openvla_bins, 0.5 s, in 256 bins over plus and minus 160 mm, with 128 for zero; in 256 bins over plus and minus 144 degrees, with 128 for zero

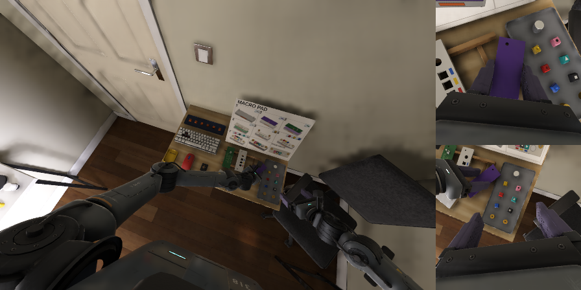R 350 231 677, -11 -24 96, 98 -18 6, 94. L 232 153 865, 51 -9 86, 61 74 -29, 49. Base. Camera 902, 0 -36 -93

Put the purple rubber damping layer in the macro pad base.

128 128 128 128 128 128 255 79 106 105 128 138 155 105 128 128 128
